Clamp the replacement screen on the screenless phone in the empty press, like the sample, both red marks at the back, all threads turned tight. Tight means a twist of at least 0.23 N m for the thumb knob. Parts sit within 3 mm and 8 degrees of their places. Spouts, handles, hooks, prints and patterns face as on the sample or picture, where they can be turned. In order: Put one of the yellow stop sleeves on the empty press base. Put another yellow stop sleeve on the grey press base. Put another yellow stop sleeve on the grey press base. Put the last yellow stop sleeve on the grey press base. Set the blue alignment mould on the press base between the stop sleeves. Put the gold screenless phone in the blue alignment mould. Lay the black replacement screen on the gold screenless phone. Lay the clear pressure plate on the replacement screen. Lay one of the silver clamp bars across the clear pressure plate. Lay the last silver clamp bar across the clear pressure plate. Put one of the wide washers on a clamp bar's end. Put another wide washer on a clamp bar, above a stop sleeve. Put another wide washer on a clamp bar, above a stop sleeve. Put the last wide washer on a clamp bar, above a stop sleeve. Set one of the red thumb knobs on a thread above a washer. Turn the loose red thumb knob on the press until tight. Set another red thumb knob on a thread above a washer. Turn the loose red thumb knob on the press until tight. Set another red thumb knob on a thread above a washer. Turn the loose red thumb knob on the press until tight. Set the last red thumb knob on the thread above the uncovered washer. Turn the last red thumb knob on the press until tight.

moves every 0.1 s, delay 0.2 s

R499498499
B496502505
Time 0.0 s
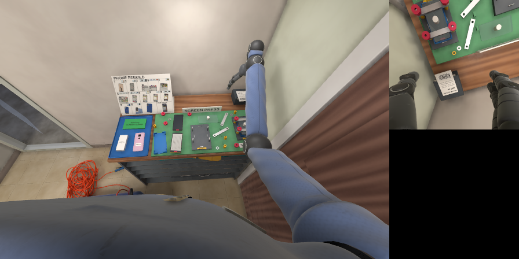C556 R579666444500600500404500529152t500408677i515590678m485590678e566647322 E517556

R498499499 B487508519
B474516536
B464521550
B457524560
B454526564
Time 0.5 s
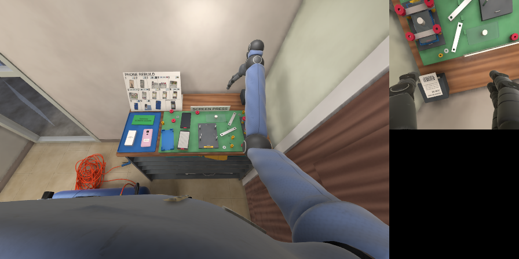C556 R576666443500600500404500529152t500408677i515590678m485590678e563647320 E517556

B456525560
B464521550
B475515536
B488508519
B497504510
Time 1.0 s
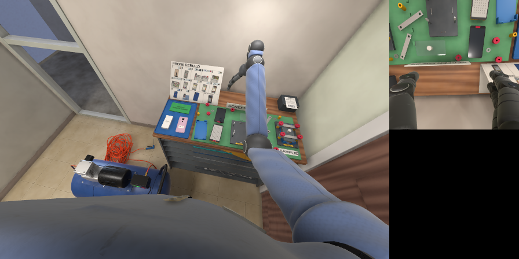C556 R580665444501600500404501529152t500408677i515590678m485590678e569647323 E517556

B499506515
B499510527
B498515540
B497519550
B496523560
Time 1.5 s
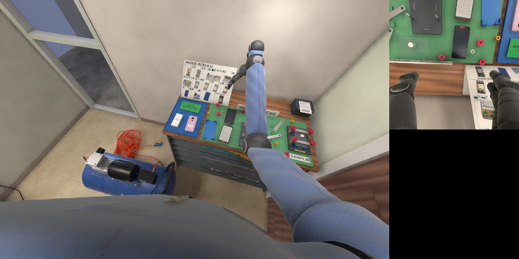C556 R577666444500600500404500529152t500408677i515590678m485590678e564647322 E517556

B496525567
B496527573
B495528576
B495528577
B495527576
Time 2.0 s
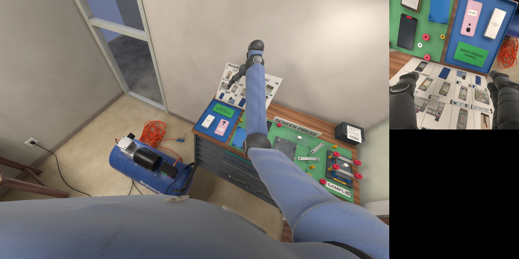C556 R578666444500600500404500529152t500408677i515590678m485590678e566647321 E517556

B496526571
B496524565
B497521556
B497518547
B498513535
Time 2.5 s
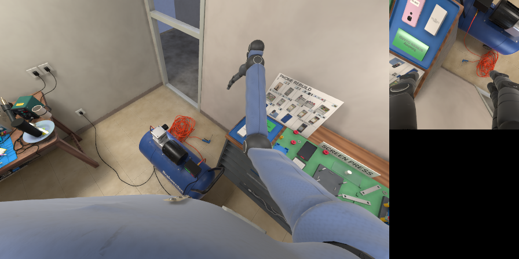C556 R579666443501600500404501529152t500408677i515590678m485590678e567647321 E517556

B499508522
B500503510
hold
hold
hold
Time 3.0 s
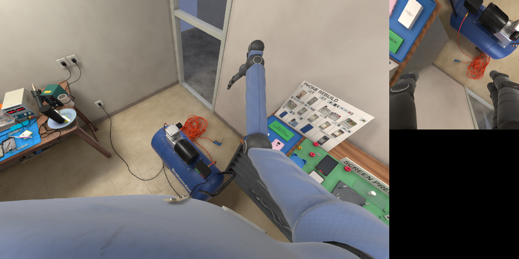C556 R579666444501600500404501529152t500408677i515590678m485590678e567647322 E517556

hold
hold
hold
hold
hold
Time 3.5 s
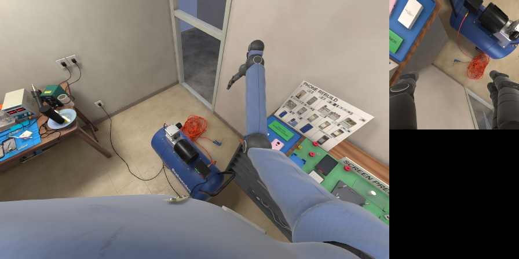C556 R578666444500600500404500529152t500408677i515590678m485590678e566647322 E517556

E492499
E469497
E436494
E403492
E381490
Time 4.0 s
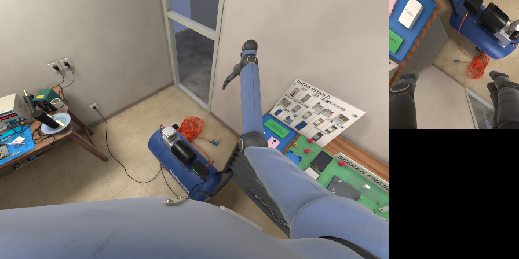C556 R555666451500600500402500519152t500408677i515590678m485590678e556647328 E511555

E375489
E387490
E414492
E449495
hold
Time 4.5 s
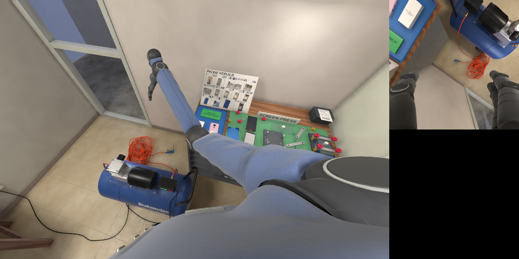C553 R422667444500600500408500460152t500408677i515590678m485590678e492648344 E477552

hold
hold
hold
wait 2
R521500505510508501500t500506500i500494500m500494500
R543502512520516502500t500512500i500488500m500488500
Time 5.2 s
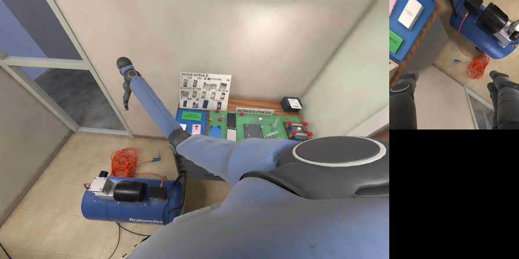C552 R405667437500600500412500453152t500408677i515590678m485590678e483648343 E472552

R554504515523519503500t500511500i500489500m500489500
R550503514522518503500t500509499i500490499m500490499
R544504513521516502500t500507500i500489500m500489500
R539504512519515502500t500506500i500489500m500489500
R537503512518515502500t500506500i500488500m500488500
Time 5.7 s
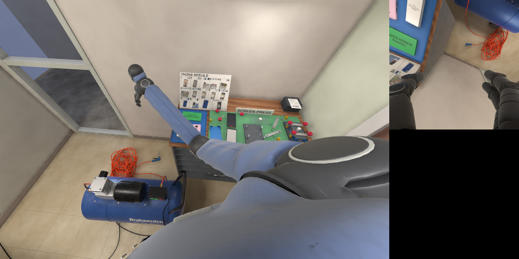C552 R426669445501594534402508481130t500422677i515575678m485575678e518663346 E472552

R537503511518514502500t500507500i500489500m500489500
R537503511517514502500t500507500i500489500m500489500
R536502511517514502500t500508500i500488500m500488500
R536501511517514502500t500509500i500488500m500488500
R536503511517514502500t500509500i500488500m500488500
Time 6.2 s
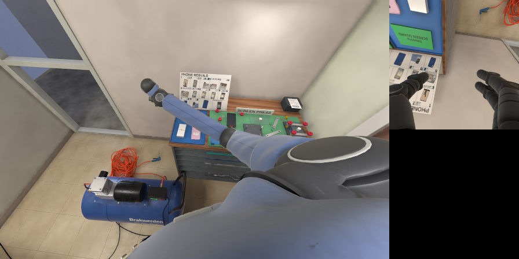C552 R446671452511577562401506511102t500433677i515557678m485557678e555653361 E472552

R537503512517514502500t500509500i500488500m500488500e539451533
R538503512518514502500t500509500i500488500m500488500e530449531
R540503512518515503500t500509500i500488500m500488500e522449528
R543504512518515504500t500511500i500488500m500488500e515452524
R546504511517514506500t500511500i500487500m500487500e514457519
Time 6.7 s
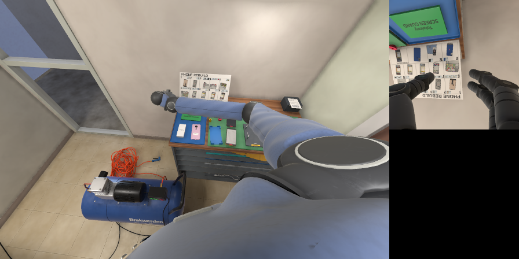C552 R467673460528553580407494537070t500447677i515539678m485539678e575622381 E472552

R549502506514509509500t500512500i500487500m500487500e525465510
R554500501511504511500t500512500i500489500m500489500e541469502
R557499496508498514500t500513500i500494500m500494500
R556498494506493516500t500513500i500496500m500496500
R554497492504491516500t500513500
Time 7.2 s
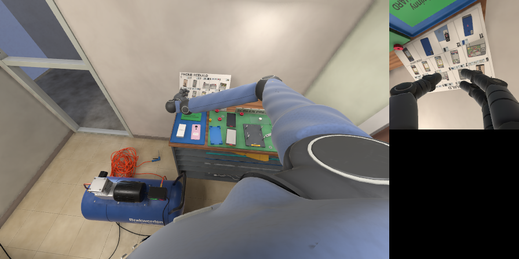C552 R495675464535535587417468546034t500464677i515521678m485521678e592598387 E472552

R551498491503491516500t500505498i500495498m500495498e551460486
R552499490502490515500t500504500i500500499m500500499e551469481
R554500488502490513500t500503500i500501500m500501500e557483470
R551499486500490508500e564492459
R544499485497489502500
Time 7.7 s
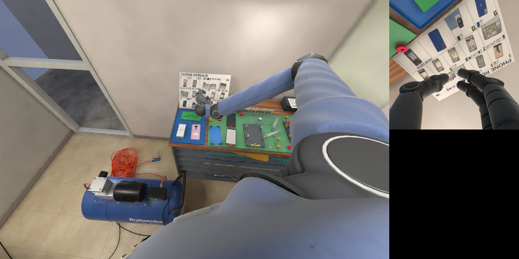C552 R523674461509536593424442530017t500477676i515517677m485517677e620576379 E472552

R541499483495488498500
R541500481493486495500
R542500478491485492500
R544500477490484490500
R545499476489483489500
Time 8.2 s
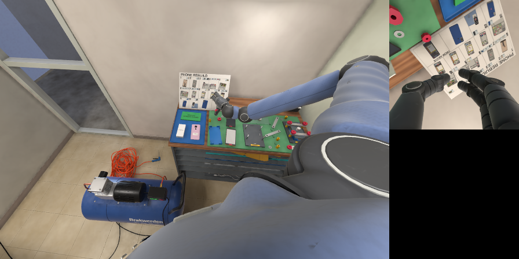C552 R546675453489544589420443518016t500480677i515519678m485519678e650568355 E472552

R548500475488482487500
R549499474487482487500
R550499474487481486500e531488443
R550499474487481486500e525491450
R550499474486481486500e520494457
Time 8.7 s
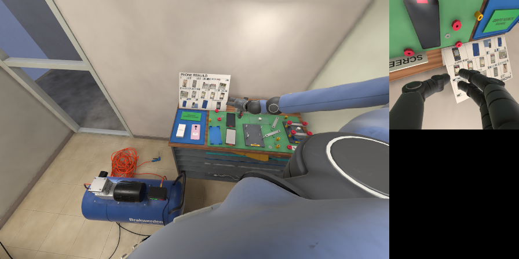C552 R570676440475563573407464500016t500480677i515519678m485519678e671558325 E472552

R550499474486482486500
R550500474486482486500
R549499475487481486500
R549499475487481485500
R549499475487482485500e501496497
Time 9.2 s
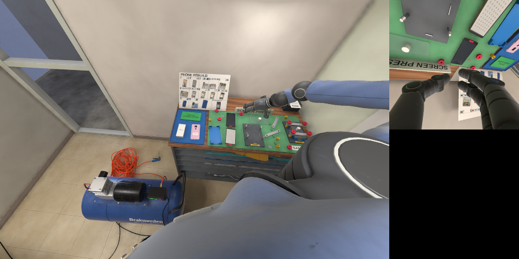C552 R595676426472584547405484473016t500480677i515519678m485519678e679554306 E472552

R549499475487482485500e499496502
R549499475487482485500e498496506
R548500474487482485500e496498510
R548502474486482485500
R546506475487483486500
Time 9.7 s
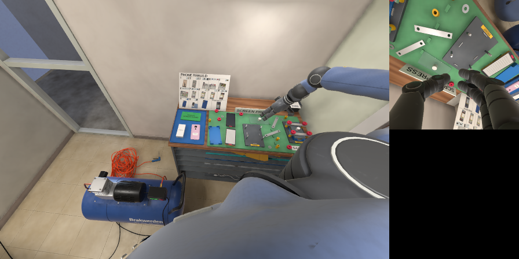C552 R622677412483596520417497445016t500480677i515519678m485519678e679551304 E472552

R543512477489484487500
R535526481492489491500
R524539487
R513532492
R505512497
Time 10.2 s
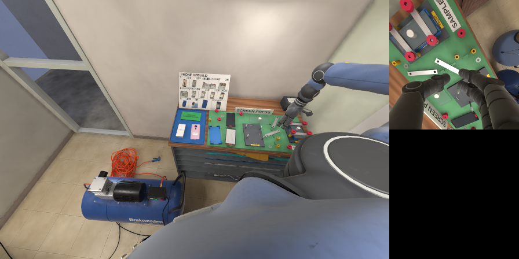C552 R643686400498600500433499426016t500480677i515519678m485519678e677550310 E472552

hold
hold
hold
hold
hold
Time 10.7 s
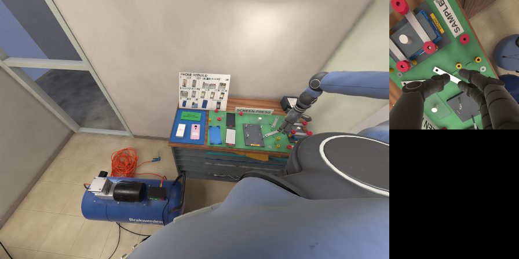C552 R646692399499600500433500426016t500480677i515519678m485519678e677550311 E472552

R499497498
hold
hold
hold
R499496495
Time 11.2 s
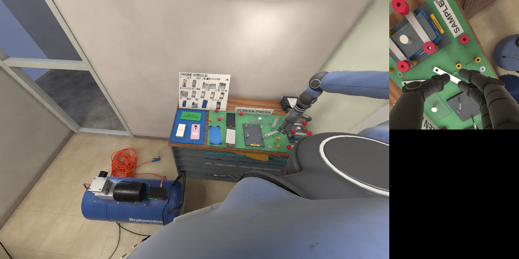C552 R645692399500600500433500426016t500480677i515519678m485519678e677550311 E472552

R500495492
R500505490e502503497
R500518489
R499526493
R499527496
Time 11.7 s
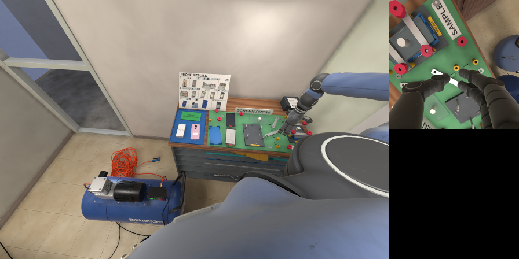C552 R646695396500600500433500426016t500480677i515519678m485519678e678551310 E472552

R500517498
hold
R499498498
hold
hold
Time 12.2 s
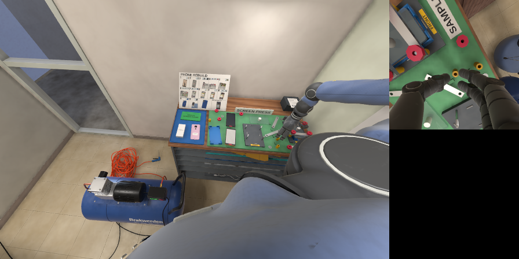C552 R646704394500600500433500426016t500480677i515519678m485519678e676551313 E472552

hold
R499506499
R499514499
R500517498
R500514498
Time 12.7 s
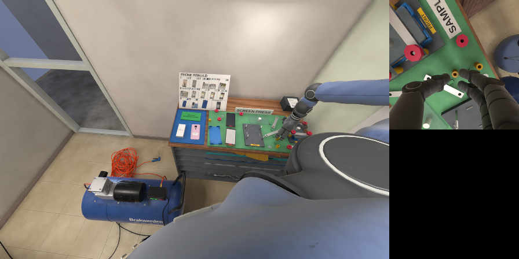C552 R645707395500600500433500426016t500480677i515519678m485519678e675552315 E472552

R499510499
R499505498
R500501498
hold
hold
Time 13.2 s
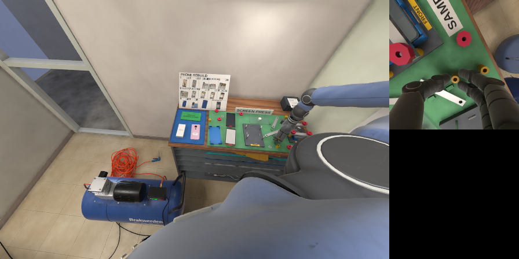C552 R646712395500600500433500426016t500480677i515519678m485519678e674553318 E472552

Rt500504500i500496500m500496500
Rt500505500i500495500m500495500
Rt500505500i500495500m500495500
Rt500505500i500495500m500495500
Rt500501500i500495500m500495500
Rt500502499i500499499m500499499
Rt500506497i500497498m500497498
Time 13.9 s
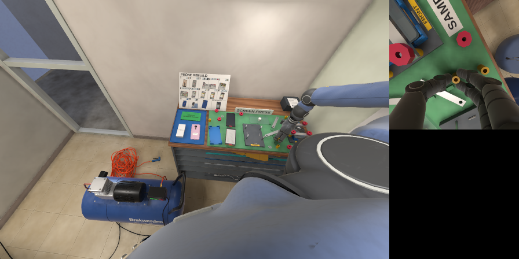C552 R646712395500600500433500426006t500485677i515514678m485514678e674553318 E472552

Rt500510495i500495497m500495497
Rt500510496i500493497m500493497
hold
hold
R499495499
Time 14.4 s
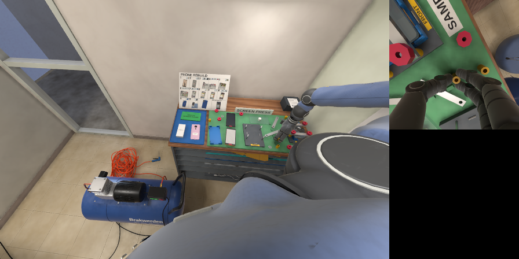C552 R646712395500600500433500426004t500487676i515513677m485513678e674553318 E472552

R499490499500499499500
R499485498500497499500
R498481498501496500500
R496476499501495500500e505499489
R493473498500494500500
